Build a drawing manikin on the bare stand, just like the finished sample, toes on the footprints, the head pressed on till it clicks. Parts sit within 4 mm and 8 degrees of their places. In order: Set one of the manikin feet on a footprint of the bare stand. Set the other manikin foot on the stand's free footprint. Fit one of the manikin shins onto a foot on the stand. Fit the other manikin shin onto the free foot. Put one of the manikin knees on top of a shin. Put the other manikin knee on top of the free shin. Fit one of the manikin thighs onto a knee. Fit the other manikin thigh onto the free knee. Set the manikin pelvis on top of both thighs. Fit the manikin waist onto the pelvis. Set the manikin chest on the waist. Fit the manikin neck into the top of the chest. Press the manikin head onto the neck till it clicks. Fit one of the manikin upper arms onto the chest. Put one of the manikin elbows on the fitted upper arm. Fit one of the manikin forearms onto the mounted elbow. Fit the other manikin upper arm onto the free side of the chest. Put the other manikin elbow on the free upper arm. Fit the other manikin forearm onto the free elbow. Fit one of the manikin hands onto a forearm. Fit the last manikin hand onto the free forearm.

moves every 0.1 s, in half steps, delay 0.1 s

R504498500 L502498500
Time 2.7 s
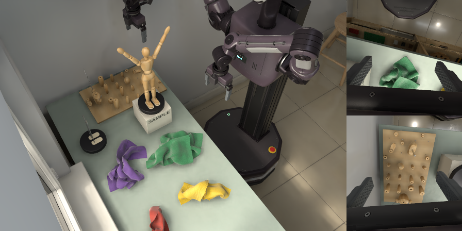C555 R451788571500600500567500425110e516711611 L544807498500600500567500425110e606703462

B497503498
L504500500 B488510492
B477519485
B468527478
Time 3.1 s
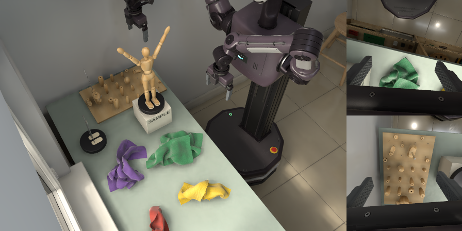C555 R457789574501600500565499424110e525711614 L548808500501600500565499424110e611703462

B461533473
B456537470
B455538470
B458535472
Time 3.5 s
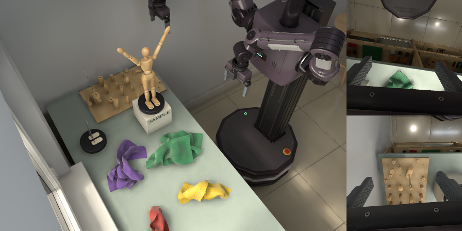C555 R487787588500600500558500418110e555711620 L571807505500600500558500418110e628703462

B464531475
B472524480
B481516487
B492507494
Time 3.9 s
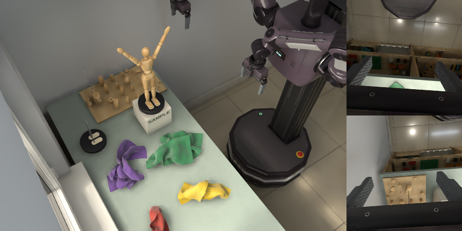C555 R506787594500600500553500415110e573711623 L584807507500600500553500415110e637703462

hold
hold
hold
hold
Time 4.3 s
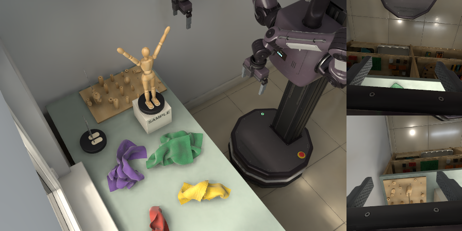C555 R505788595501600500552500415110e577711623 L584807507501600500552500415110e639703461

hold
hold
hold
hold
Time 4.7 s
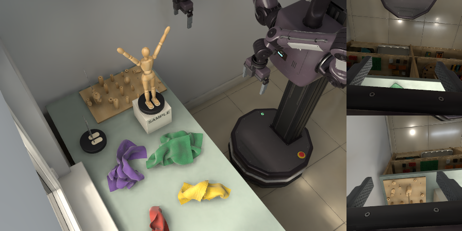C555 R507787595500600500552500415110e577711624 L585807507500600500552500415110e639703461

R502496500 L502496500
R504482500e498486498 L504484500e498486500
R506464499e498468498 L506468499e498468500
R506452499e498458496 L504454500e498458502
